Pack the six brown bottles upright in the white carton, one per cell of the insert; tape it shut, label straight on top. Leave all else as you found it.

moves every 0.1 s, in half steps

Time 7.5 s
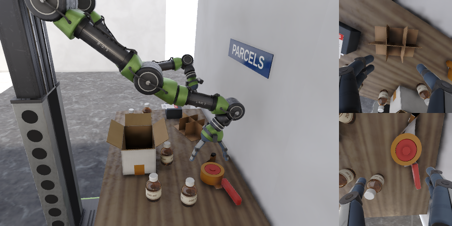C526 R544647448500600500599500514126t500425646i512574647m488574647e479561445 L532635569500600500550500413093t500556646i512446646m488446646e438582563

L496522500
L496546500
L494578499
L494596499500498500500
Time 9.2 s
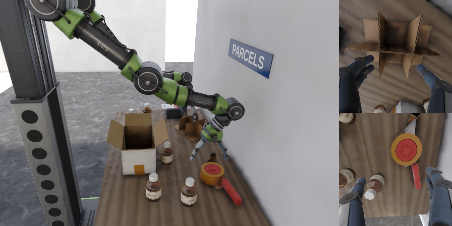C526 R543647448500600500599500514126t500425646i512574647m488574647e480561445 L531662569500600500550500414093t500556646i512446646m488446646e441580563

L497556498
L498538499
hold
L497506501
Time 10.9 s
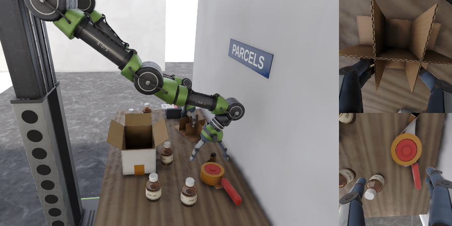C526 R544647448500600500599500514126t500425646i512574647m488574647e480561445 L530670569500600500550500414074t500548645i512457646m488457646e445577564

Lt500485500i500508500m500508500
Lt500485499i500510500m500510500
L497494501t500485498i500512499m500512499
L498474499
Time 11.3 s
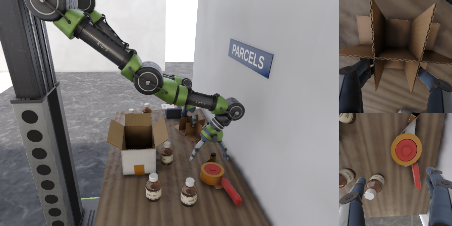C526 R544647448500600500599500514126t500425646i512574647m488574647e480561445 L531670569500600500550500414071t500545645i512457647m488457647e445577564

L498446499t500487499
L497410498
L493382496
L482366483500502500500
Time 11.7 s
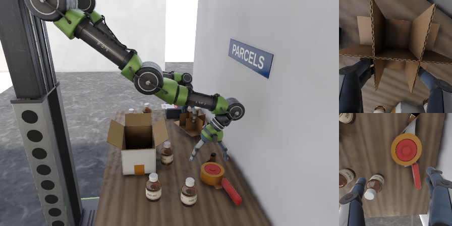C526 R544647448500600500599500514126t500425646i512574647m488574647e480561445 L531660568500600500550500414071t500545645i512457647m488457647e440581563

L470364468
L455372447502506501500
L444380434502508501500
L436386424501508503500
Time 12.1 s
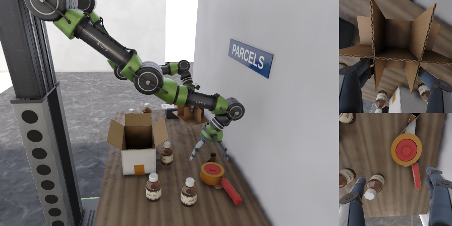C526 R543647448500600500599500514126t500425646i512574647m488574647e480561445 L525639562501600501548500412071t500545645i512457647m488457647e432586559

L433388421501508503500
L431390420501508503500
L430394419501510503500
L423404415501512503500
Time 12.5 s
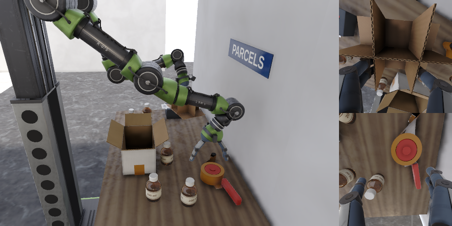C526 R543647447500600500599500514126t500425646i512574647m488574647e480561445 L516622550500600501544501410071t500545645i512457647m488457647e425589555

L416414410499512502500
L406434404500512500500
L398452402500512500500
L392472401502514501500
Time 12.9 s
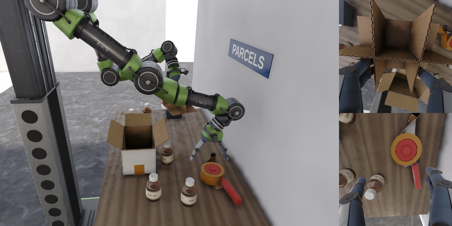C526 R544647447500600500599500514126t500425646i512574647m488574647e480561445 L502611535500600502538502408070t500545645i512457647m488457647e417592551

L389484401501516503500
L387494400499516502500
L387500400499516502500
L388504399497516501500
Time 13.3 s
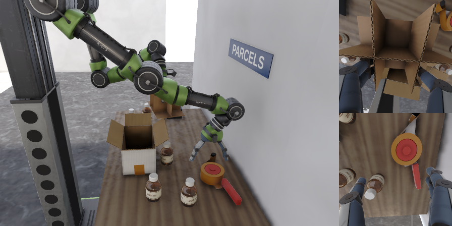C526 R543647447500600500599500514126t500425646i512574647m488574647e480561445 L486609519500600503531503405070t500545645i512457647m488457647e405594548

L388508399497516501500
L390516400497516501500
L392524401497516501500
L396534405496516500500
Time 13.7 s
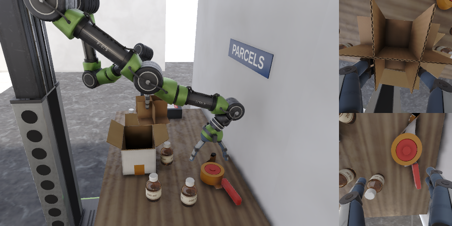C526 R543647447500600500599500514126t500425646i512574647m488574647e480561445 L469611503500600502522502403070t500545645i512457647m488457647e395595549

L403544412496516500500
L426560433
L449570453497508501500
L472574476
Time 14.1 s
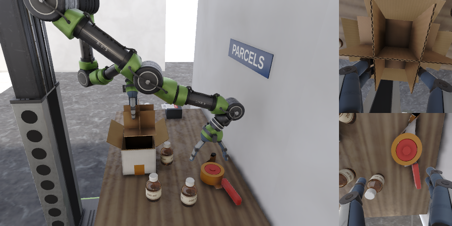C526 R543647447500600500599500514126t500425646i512574647m488574647e480561445 L457619491500600501516501401070t500545645i512457647m488457647e387595553

L485570491
L492550498
hold
L497510501
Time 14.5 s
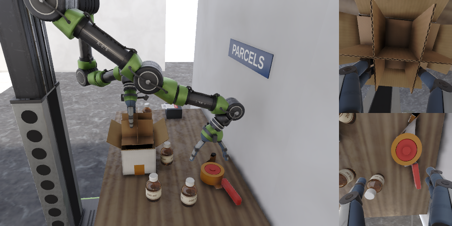C526 R543647447500600500599500514126t500425646i512574647m488574647e480561445 L455628490500600500515500401070t500545645i512457647m488457647e385595556

hold
hold
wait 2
L500512504501502498500
L499524506502502497500
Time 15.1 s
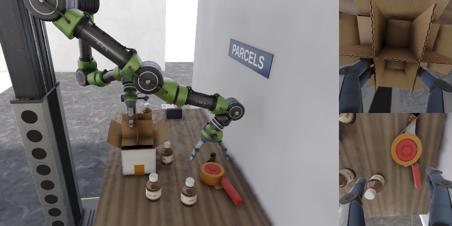C526 R543647447500600500599500514126t500425646i512574647m488574647e480561445 L455629490500600500514500401070t500545645i512457647m488457647e384595556

L499536506
L498542503
L499546502
L499554502
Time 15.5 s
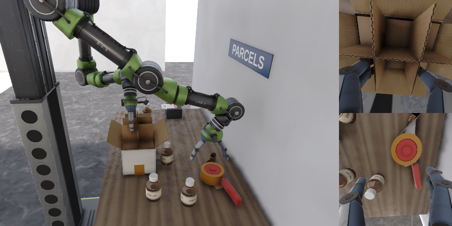C526 R543647447500600500599500514126t500425646i512574647m488574647e480561445 L455635490501600501514501401070t500545645i512457647m488457647e383595557

L499568502
L497582501
L497594501
L497598501
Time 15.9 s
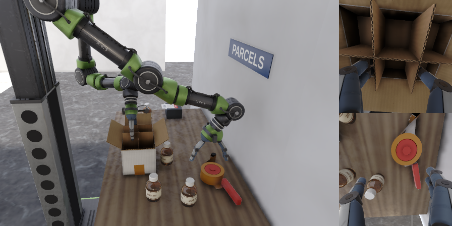C526 R543647447500600500599500514126t500425646i512574647m488574647e480561445 L455645490501600501514501401070t500545645i512457647m488457647e382595557

L497598501
L497592501
L497576501
L499558502
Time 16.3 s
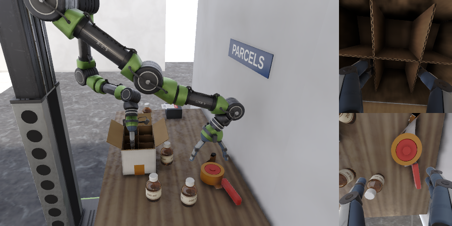C526 R543647447500600500599500514126t500425646i512574647m488574647e480561445 L455662490501600501514501401070t500545645i512457647m488457647e383595557

L497544501
L497536501
L497524501
hold
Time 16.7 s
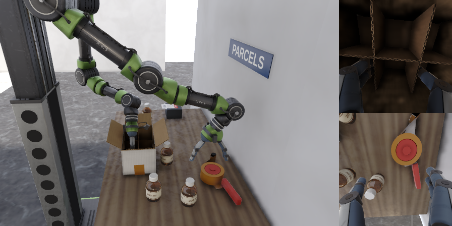C526 R543647447500600500599500514126t500425646i512574647m488574647e480561445 L455668490501600501514501401070t500545645i512457647m488457647e383595557

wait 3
Lt500493500i500506500m500506500
Lt500499500i500500501m500500501
Lt500501500i500498500m500498500
Lt500503500i500497500m500497500
Lt500504500i500497500m500497500
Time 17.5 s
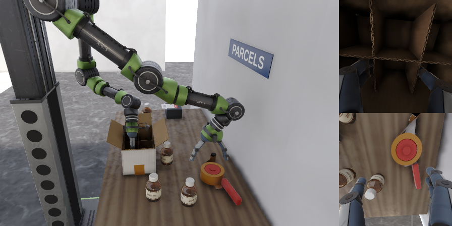C526 R543647447500600500599500514126t500425646i512574647m488574647e480561445 L455669490501600501514501401075t500547645i512455647m488455647e383595556

Lt500506500i500494500m500494500
hold
Lt500502500
hold
hold
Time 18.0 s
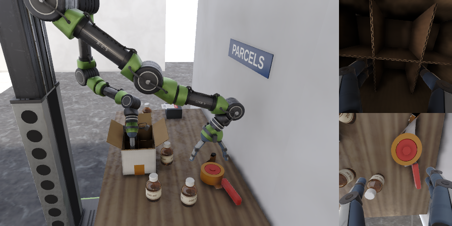C526 R543647447500600500599500514126t500425646i512574647m488574647e480561445 L455669490501600501514501401086t500552645i512449647m488450647e383595556

L499486502
L499464502
L498430499
L498398499
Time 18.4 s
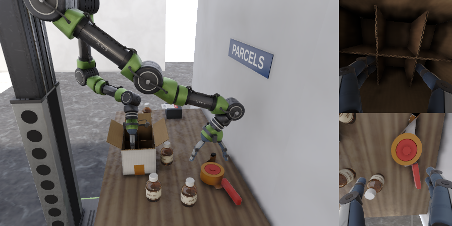C526 R543647447500600500599500514126t500425646i512574647m488574647e480561445 L456663490501600501514501401086t500552645i512449647m488449647e383595557

L503376511500496500500
L514368532500490500500
L529378561500480500500
L542398590498468499500
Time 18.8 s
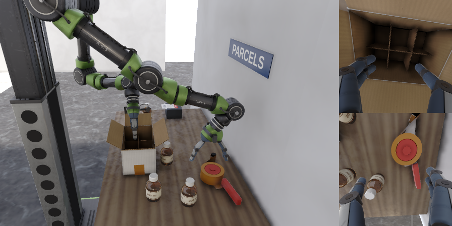C526 R543647447500600500599500514126t500425646i512574647m488574647e480561445 L458643496502600501520500402086t500552645i512449647m488449647e381594558

L552418612498462499500
L554434628498458499500
L554448637498456499500
L550460644499456497500
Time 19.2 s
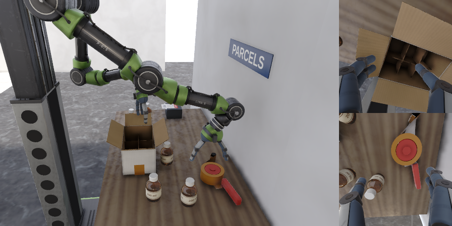C526 R543647447500600500599500514126t500425646i512574647m488574647e480561445 L467633515502600499541498409086t500552645i512449647m488449647e377594555

L544472649499458497500
L537480652499460497500
L529488655499460497500
L523492658501460498500
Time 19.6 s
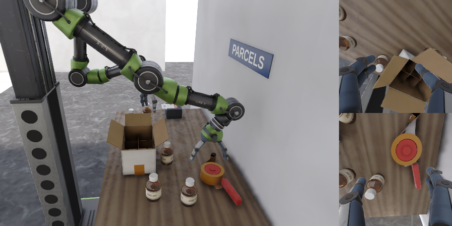C526 R543647447500600500599500514126t500425646i512574647m488574647e480561445 L472630538503600498560497420086t500552645i512449647m488449647e376594551

L513496659501460498500
L504500661500462500500
L495506660499462497500
L487512660499460497500
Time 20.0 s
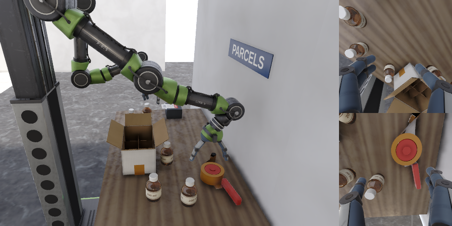C526 R543647447500600500599500514126t500425646i512574647m488574647e480561445 L473629560504600498573496432086t500552645i512449647m488449647e378594546

L477522656499460497500
L470534652500458500500
L466548647500458500500
L460562641500458500500
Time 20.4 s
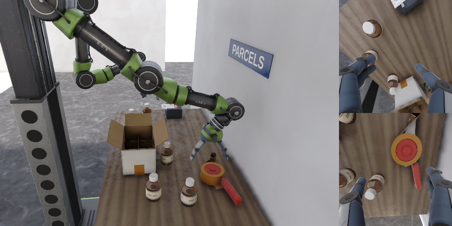C526 R543647448500600500599500514126t500425646i512574647m488574647e480561445 L469635586505600497588494452086t500552645i512449647m488449647e382595544

L458574633501458498500
L455580622499460497500
L459576604501464498500
L464564583500472500500
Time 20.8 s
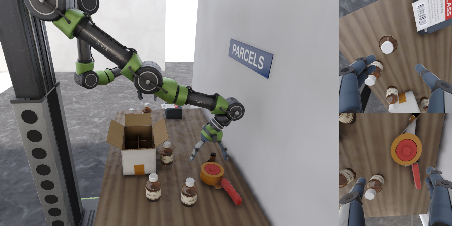C526 R543647448500600500599500514126t500425646i512574647m488574647e480561445 L462646604507600498596493471086t500552645i512449647m488449647e386595544

L475546557500480500500
L485528533
hold
hold
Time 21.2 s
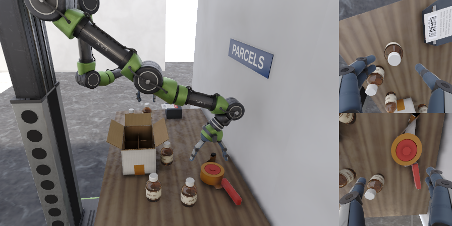C526 R543647448500600500599500514126t500425646i512574647m488574647e480561445 L460651610507600498597493478086t500552645i512449647m488449647e388595545

L497500501
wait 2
L497516501
L499536502
L499550502
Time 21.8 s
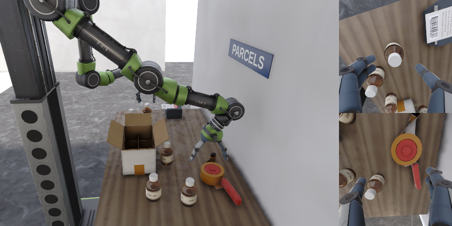C526 R543647448500600500599500514126t500425646i512574647m488574647e480561445 L460653610507600498597493478086t500552645i512449647m488449647e388595546

L500552500
L498538499
hold
hold
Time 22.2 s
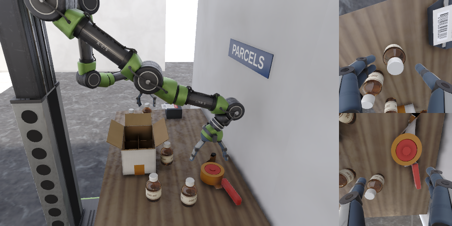C526 R543647448500600500599500514126t500425646i512574647m488574647e480561445 L460660610507600498597493478086t500552645i512449647m488449647e388595546

hold
hold
Lt500495500i500504500m500504500
Lt500494500
Lt500494500i500504500m500505500
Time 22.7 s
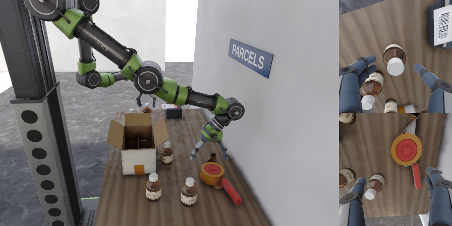C526 R543647448500600500599500514126t500425646i512574647m488574647e480561445 L460660610507600498597493478082t500550645i512451647m488451647e388595546

Lt500494500i500505500m500505500
Lt500494500i500505500m500505500
Lt500495500i500505500m500505500
Lt500495500i500505500m500505500
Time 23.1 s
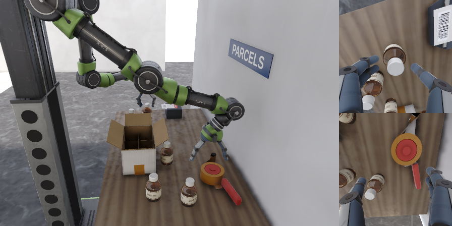C526 R543647448500600500599500514126t500425646i512574647m488574647e480561445 L460660610507600498597493478068t500542645i512457647m488457647e388595546

Lt500495500i500505500m500505500
Lt500495500i500505500m500505500
Lt500495500i500505500m500505500
Lt500495500i500505500m500505500
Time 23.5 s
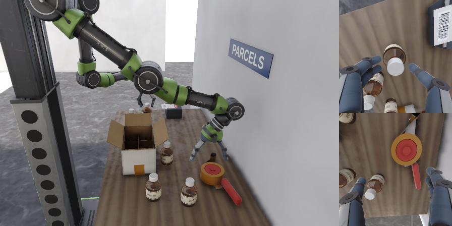C526 R543647448500600500599500514126t500425646i512574647m488574647e480561445 L460660610507600498597493478057t500536645i512462647m488463647e388595546

Lt500495500i500505500m500505500
Lt500495500i500505500m500505500
Lt500495500i500505500m500505500
Lt500495500i500505500m500505500
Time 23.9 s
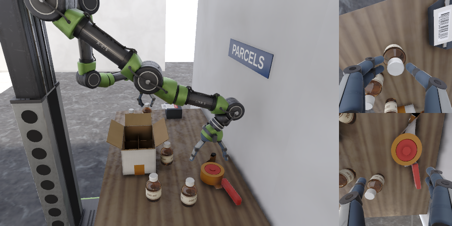C526 R543647448500600500599500514126t500425646i512574647m488574647e480561445 L460660610507600498597493478045t500530645i512468647m488468647e388595546

Lt500495500i500506500m500505500
Lt500495500i500506500m500506500
Lt500495500i500506500m500506500
Lt500495500i500506500m500506500
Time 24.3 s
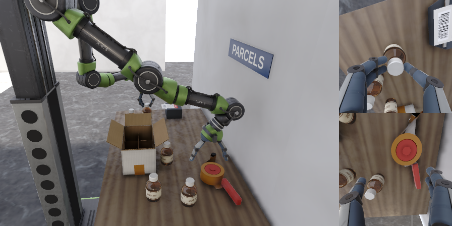C526 R543647448500600500599500514126t500425646i512574647m488574647e480561445 L460660610507600498597493478033t500525645i512475647m488475647e388595546

Lt500501500i500506500m500506500
Li500506500m500506500
Lt500498499i500501499m500501499
Lt500488497i500505498m500505498
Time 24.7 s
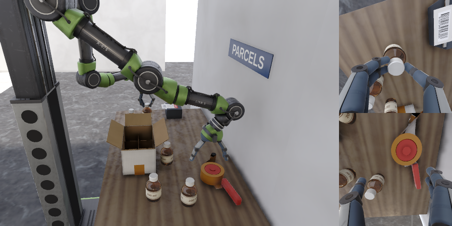C526 R543647448500600500599500514126t500425646i512574647m488574647e480561445 L460660610507600498597493478029t500526645i512480647m488479647e388595546

Lt500480493i500510496m500510496
L498494499t500477491i500516494m500516494
L498474499t500480492m500517494
L499448497i500517494
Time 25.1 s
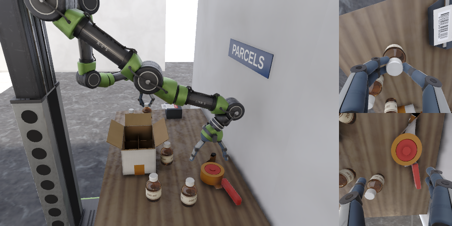C526 R543647448500600500599500514126t500425646i512574647m488574647e480561445 L460659610507600498597493478025t500521644i512479647m488479647e388595546

L497412489500504500500
L496388472500512500500
L494384440500526500500
L494394408500538500500
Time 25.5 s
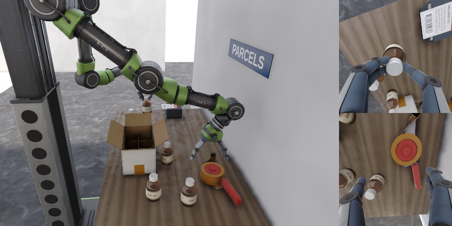C526 R543647448500600500599500514126t500425646i512574647m488574647e480561445 L460645607507600498596493473025t500521644i512479647m488479647e387595544

R497498498 L493404386500546500500
L495406379500548500500
L497406375500546500500
L497406375497544501500
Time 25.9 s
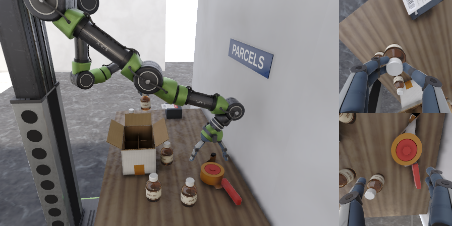C526 R543647447500600500599500514126t500425646i512574647m488574647e480561445 L460630589506600497587493450025t500521644i512479647m488479647e381594540

L498410373497542501500
L498414371497540501500
L498420366497540501500
L496426362497542501500
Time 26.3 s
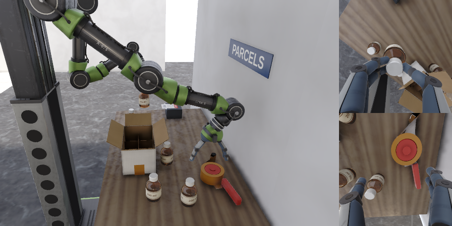C526 R543647447500600500599500514126t500425646i512574647m488574647e480561445 L460616569505600496574494433025t500521644i512479647m488479647e376594541

L492432360498546499500
L490440357498548499500
L485452354498552499500
L484462351497554501500
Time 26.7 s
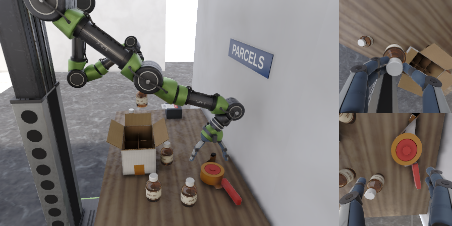C526 R543647447500600500599500514126t500425646i512574647m488574647e480561445 L460608550504600495558494418025t500521644i512479647m488479647e374594546

L482476347497558501500
L481488344497558501500
L478504345497558501500
L478518345497556501500
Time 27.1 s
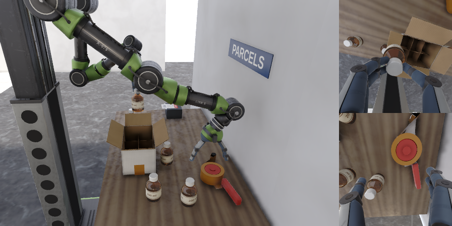C526 R543647447500600500599500514126t500425646i512574647m488574647e480561445 L457604524502600494527494404025t500521644i512479647m488479647e378594552

L476532348497550501500
L477542351497542501500
L479548359498534499500
L481552375498526499500
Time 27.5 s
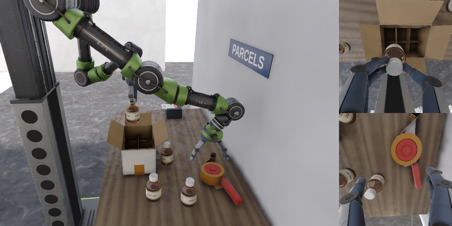C526 R543647447500600500599500514126t500425646i512574647m488574647e480561445 L454610501500600494503494400025t500521644i512479647m488479647e384595554

L487556413498518499500
L490558450
L496544479
L497526493
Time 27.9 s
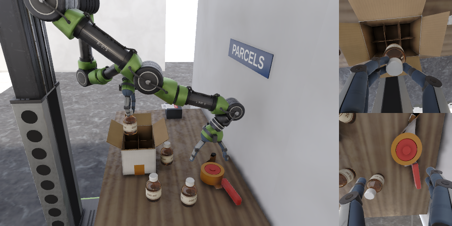C526 R543648447500600500599500514126t500425646i512574647m488574647e480561445 L453618490500600494495494400025t500521644i512479647m488479647e385595554

L498510499
hold
hold
hold
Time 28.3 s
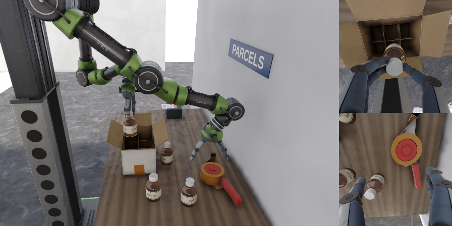C526 R543647447500600500599500514126t500425646i512574647m488574647e480561445 L453620490500600493495493400025t500521644i512479647m488479647e385595555

L497524501
L496550500
L496576500
L496586500
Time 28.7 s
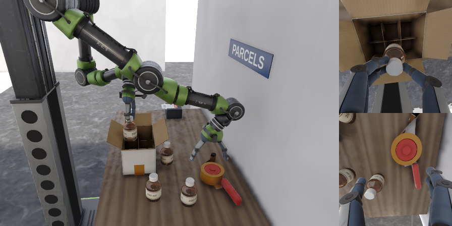C526 R543647447500600500599500514126t500425646i512574647m488574647e480561445 L453628490499600493495493400025t500521644i512479647m488479647e383595556

L496584500
L496582500
L497586501
L497594501t500482493m500518493
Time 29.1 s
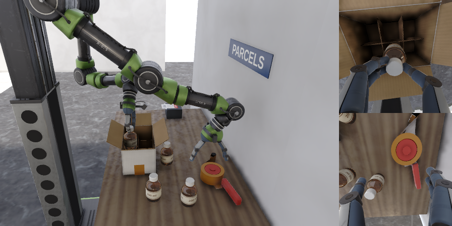C526 R543647447500600500599500514126t500425646i512574647m488574647e480561445 L453641490499600494495494400025t500521644i512479647m488479647e381595557

L497594501
L497588501498500499500
L497572501
L499556502
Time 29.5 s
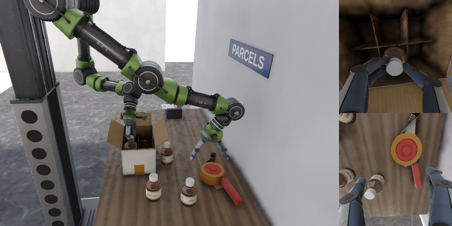C526 R543647447500600500599500514126t500425646i512574647m488574647e480561445 L452655490499600493495493400025t500521644i512479647m488479646e381594558

L499536502
hold
L497506501
hold
hold
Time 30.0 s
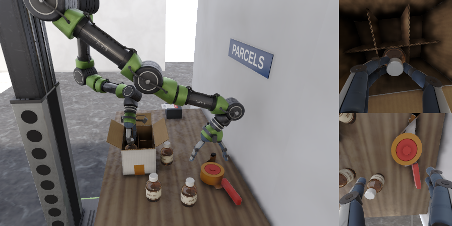C526 R543647447500600500599500514126t500425646i512574647m488574647e480561445 L453658490500600493495493400025t500521644i512480646m488479646e381594557

hold
L499498502
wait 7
Lt500482494i500516494m500516494
Lt500491498i500508498m500508498
Lt500501500i500499500m500500501
